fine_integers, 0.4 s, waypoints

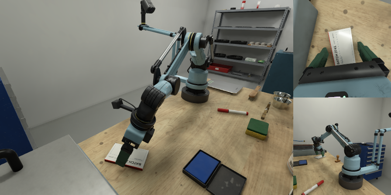R 565 69 35, 18 -33 -93, -88 -48 0, 94. Camera 776 361 400, -64 -63 -45, -70 71 1
56488,6877,3465,25016,-14758,4821,9400

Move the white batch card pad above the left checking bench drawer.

56839,6446,1859,25019,-14768,4824,7200
